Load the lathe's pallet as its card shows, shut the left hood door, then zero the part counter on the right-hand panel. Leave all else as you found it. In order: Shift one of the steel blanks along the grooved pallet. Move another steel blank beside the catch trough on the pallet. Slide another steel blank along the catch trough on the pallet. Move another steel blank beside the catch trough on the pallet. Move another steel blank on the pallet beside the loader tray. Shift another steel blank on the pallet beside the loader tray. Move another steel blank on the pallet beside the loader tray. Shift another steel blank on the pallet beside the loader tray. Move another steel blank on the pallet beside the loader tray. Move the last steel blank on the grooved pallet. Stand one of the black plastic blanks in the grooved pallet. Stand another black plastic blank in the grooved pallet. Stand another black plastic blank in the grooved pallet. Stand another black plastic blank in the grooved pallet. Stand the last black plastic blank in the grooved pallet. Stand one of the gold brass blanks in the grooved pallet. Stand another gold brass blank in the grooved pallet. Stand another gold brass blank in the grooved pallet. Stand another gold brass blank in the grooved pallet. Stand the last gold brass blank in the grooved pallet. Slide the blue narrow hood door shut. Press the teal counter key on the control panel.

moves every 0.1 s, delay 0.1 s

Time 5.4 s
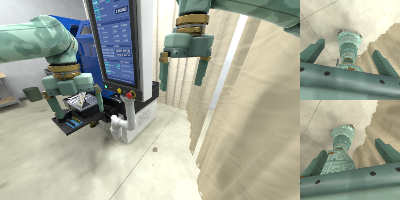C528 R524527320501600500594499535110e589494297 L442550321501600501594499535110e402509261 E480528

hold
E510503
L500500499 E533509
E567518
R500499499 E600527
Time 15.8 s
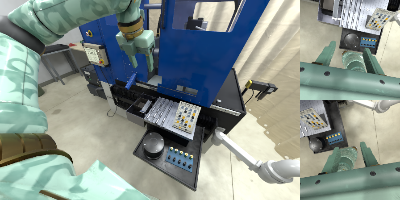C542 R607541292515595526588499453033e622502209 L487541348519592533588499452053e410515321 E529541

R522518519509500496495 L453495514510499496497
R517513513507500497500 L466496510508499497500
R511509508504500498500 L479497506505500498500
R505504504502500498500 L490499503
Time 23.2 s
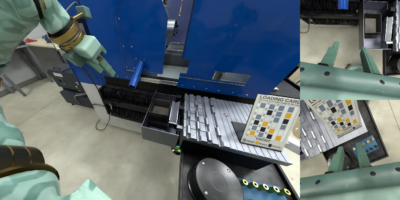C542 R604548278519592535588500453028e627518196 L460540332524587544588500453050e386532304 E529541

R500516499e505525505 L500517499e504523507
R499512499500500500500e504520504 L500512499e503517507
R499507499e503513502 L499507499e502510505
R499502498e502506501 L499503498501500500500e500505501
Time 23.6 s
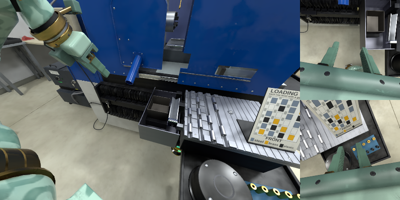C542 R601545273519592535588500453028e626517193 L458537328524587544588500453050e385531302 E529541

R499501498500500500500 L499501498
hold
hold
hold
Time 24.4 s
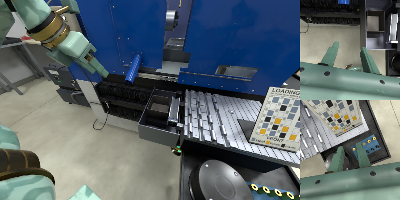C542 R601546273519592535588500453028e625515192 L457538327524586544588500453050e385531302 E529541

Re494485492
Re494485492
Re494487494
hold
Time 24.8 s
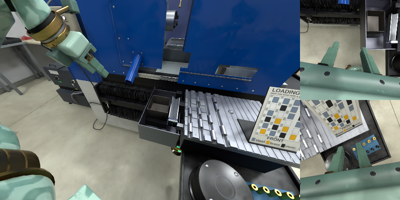C542 R601546273519592535588500453028e623509189 L458538328524586544588500453050e385531302 E529541

hold
hold
E492498
E470493
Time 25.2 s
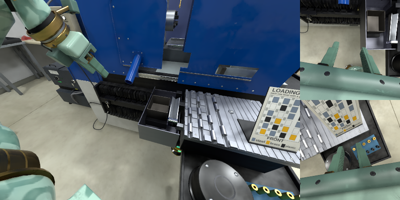C542 R601546273519592536589500453028e623509190 L457538327523586544588500453050e385531301 E528541

E437485
E403476
E378470
E366467
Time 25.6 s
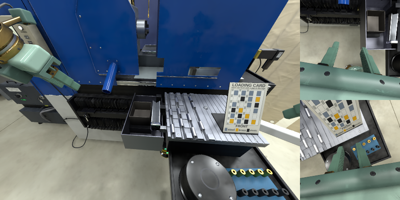C537 R580547303506592540599500485028e629511231 L427540306507586550599500485050e367533258 E509536

E370468
E390473
E424481
hold
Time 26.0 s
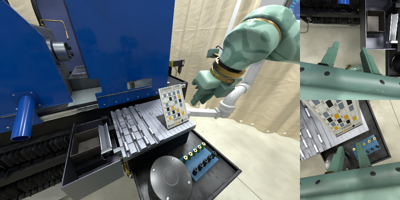C530 R535550331486592538594500534028e612513291 L398543261483586547594500534050e369536190 E481530

hold
hold
hold
hold
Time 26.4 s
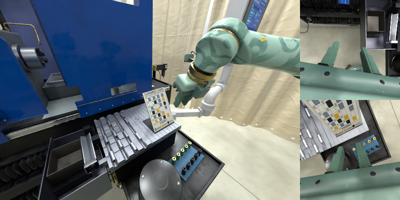C529 R529551333484592537592500540028e607514298 L396543255480586546592500540050e371536182 E477529

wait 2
R492503498501499501500
R482507495e489502511
R467514491502497501500e476500519
R453520489503496501500e466495523
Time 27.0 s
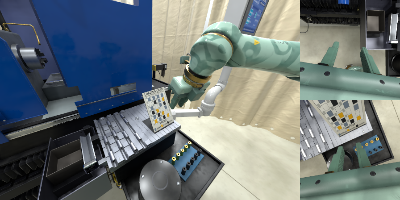C529 R521554331483591538591500542028e602514302 L396543254480586546592500540050e371536182 E477529

R444524486504495502500e456491524
R440525485504494503500e450494524
R439525484504494503500
R439526485504494503500
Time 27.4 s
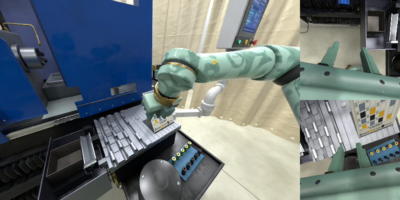C529 R497564325478588542587499548028e581511312 L396543254480587546592500540050e371536182 E477529

R440525486504494504500
R441526487504494504500e442504510
R448528495504495503500
R457529504504495503500
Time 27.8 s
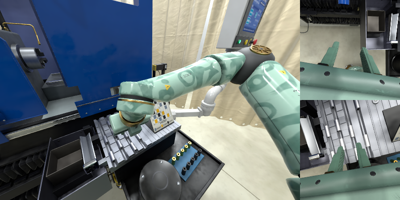C529 R473576320471585544584500555028e557513316 L396543255480586546592500540050e371536182 E477529

R472525509503496502500
R486517510502497502500
R495508507
R498502503
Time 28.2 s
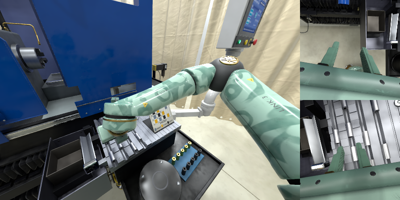C529 R464584323467583545581500559028e550518318 L396543255480587546592500540050e371536182 E477529

hold
hold
R504508499500500499500
R506515498
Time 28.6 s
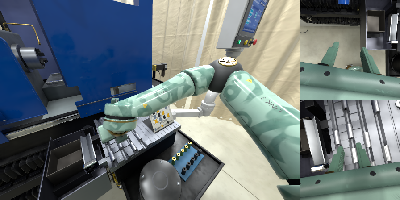C529 R465587323468583545581499559028e550519318 L396543255480586546592500540050e371536182 E477529

R505518499
R502516500
R501513500
R500510499
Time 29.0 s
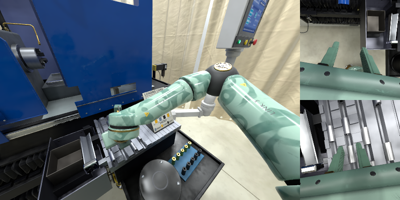C529 R466592323468583545581499559028e549523320 L396543255480587546592500540050e371536182 E477529

R500505499
R500502500
hold
hold
R501500499500500500472
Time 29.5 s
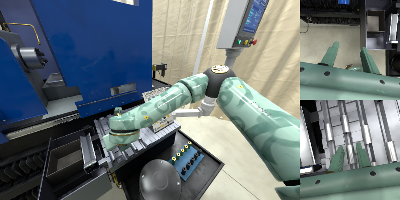C529 R466594323468583545581499559028e549523320 L396543255480586546592500540050e371536182 E477529

hold
hold
hold
R500499500
R500496500
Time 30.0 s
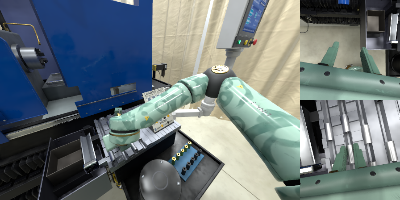C529 R466594323468583545581499559017e549523320 L396543255480586546592500540050e371536182 E477529

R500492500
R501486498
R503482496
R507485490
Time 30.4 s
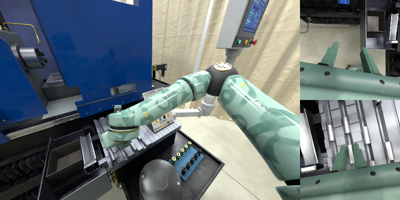C529 R466589323468583546581499559017e550520319 L396543255480586546592500540050e371536182 E477529

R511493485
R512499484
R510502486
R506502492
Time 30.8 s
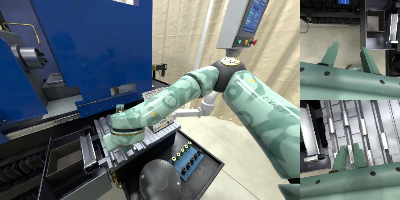C529 R471588317467583546581500559018e552518318 L396543255480586546592500540050e371536182 E477529

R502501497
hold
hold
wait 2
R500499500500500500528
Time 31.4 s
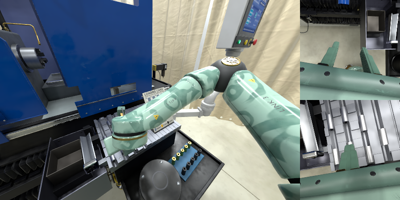C529 R471588316468583545581499559000e552518318 L396543255480586546592500540050e371536182 E477529

hold
hold
R501500499
hold
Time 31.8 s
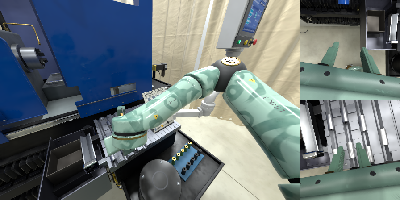C529 R471588316468583545581499559028e552518318 L396543255480586546592500540050e371536182 E477529

hold
R500499500
R500498500499500499500
R500497499498500499500
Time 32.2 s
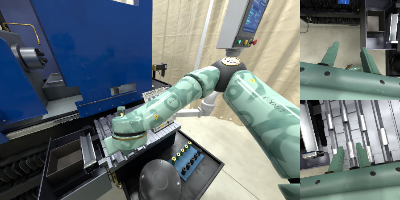C529 R471588316468583545581499559028e552518318 L396543255480586546592500540050e371536182 E477529

R500497499497500498500
R500498499496500497500
R500501499495500497500
R500503499496500497500
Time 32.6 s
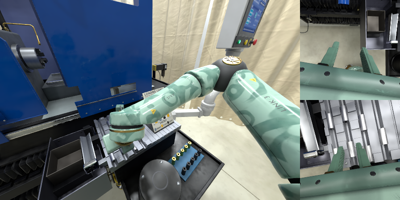C529 R471588316471587540581500559028e552518318 L396543255480586546592500540050e371536182 E477529

R501502500497500498500
R501500499
hold
hold
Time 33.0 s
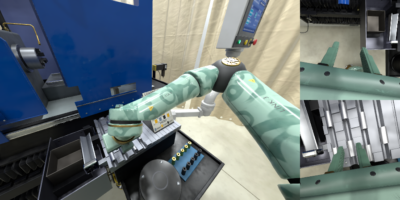C529 R471588316473589538581500559028e552518318 L396543255480586546592500540050e371536182 E477529

R500506500501501500500
R500513500
R501514500
R501510500
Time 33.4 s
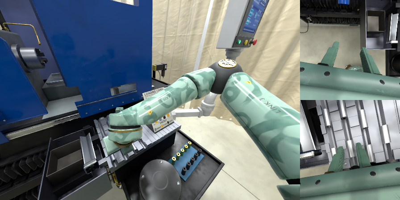C529 R471592316473588539581499558028e550520319 L396543255480587546592500540050e371536182 E477529

R501505499
R500502499
hold
hold
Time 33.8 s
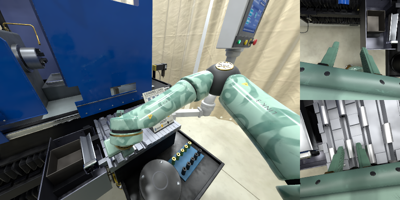C529 R471594316473588539581499558028e550521319 L396543255480586546592500540050e371536182 E477529

R500500500500500500472
hold
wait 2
R501499499
R501497499
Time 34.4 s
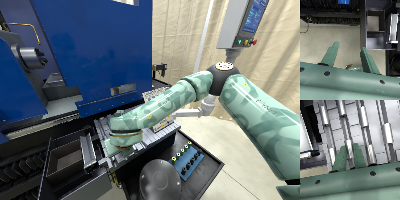C529 R471594316473588539581499558017e550521319 L396543255480586546592500540050e371536182 E477529

R500494500
R500488500
R501484499
R502486496
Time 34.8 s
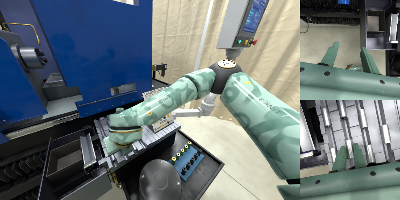C529 R471590316473588539581499558017e551519319 L396543255480586546592500540050e371536182 E477529

R503491495
R504497495
R503500495
R502501497
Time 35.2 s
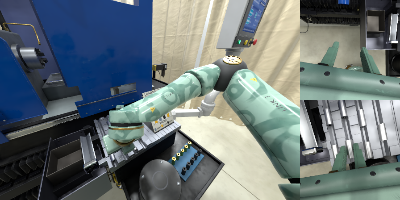C529 R473588314473588539582499558017e552517318 L396543255480586546592500540050e371536182 E477529

hold
hold
hold
R500506499
R500513499
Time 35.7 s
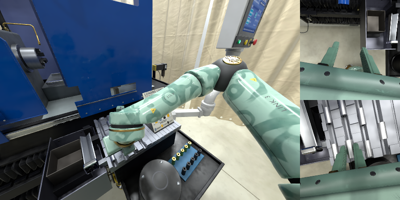C529 R473588314473588539581499558017e552518318 L396543255480586546592500540050e371536182 E477529

R501514500
R501510500
hold
R500502499500500500511
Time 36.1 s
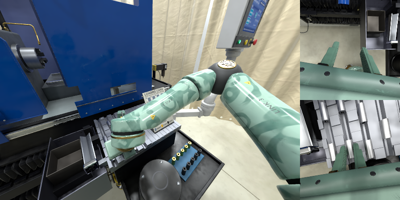C529 R473594314473588539581499558017e551521319 L396543255480587546592500540050e371536182 E477529

hold
hold
hold
hold
R500496500
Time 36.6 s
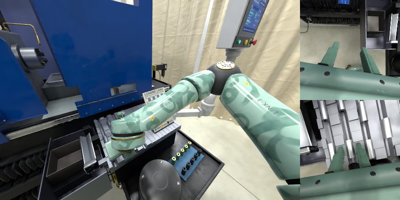C529 R473594313473588539581499558028e551521319 L396543255480586546592500540050e371536182 E477529

R500492500
R499486499
R496482497
R488486492
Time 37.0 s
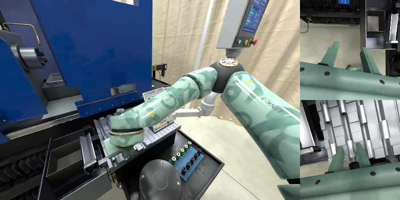C529 R472589313473588539581499558028e551518318 L396543255480586546592500540050e371536182 E477529

R481494488
R480500488
R483503490
R491502494
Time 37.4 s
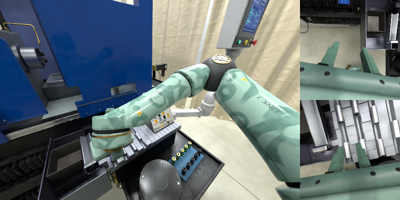C529 R464589308474588539582499558028e542517316 L396543255480587546592500540050e371536182 E477529

hold
hold
hold
R500500500
R500504500
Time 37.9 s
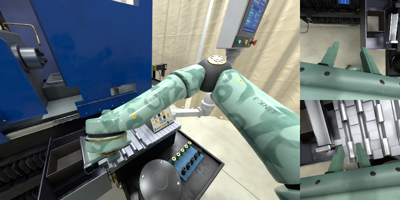C529 R463588308473588539581499558028e541517316 L396543255480586546592500540050e371536182 E477529

R500510500499499500500
R500513500
R500511501
R500507500
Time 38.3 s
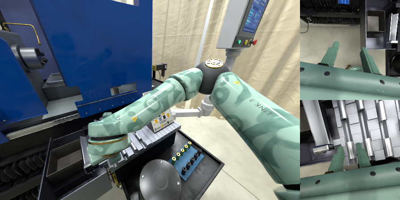C529 R463593308473589538581500559028e540520317 L396543255480587546592500540050e371536182 E477529

R500504499
hold
hold
R501499500500500500472
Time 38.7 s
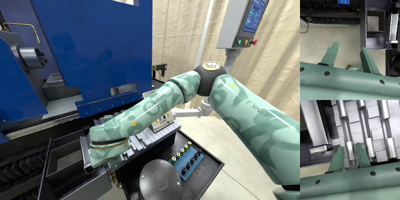C529 R463594308473589538581500559028e540521317 L396543255480586546592500540050e371536182 E477529

hold
hold
hold
R500499500
R500496500
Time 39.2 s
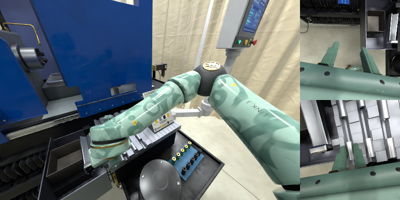C529 R463594308473589538581500559017e540521317 L396543255480586546592500540050e371536182 E477529

R500492500
R499485501
R497481504
R491485512
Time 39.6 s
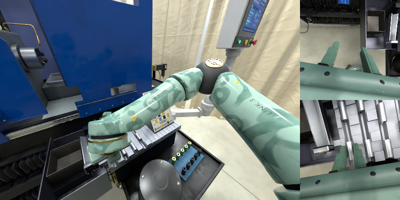C529 R463589309473589538581500559017e541518317 L396543255480586546592500540050e371536182 E477529

R486493520
R485500521
R488503516501500501500
R493502509
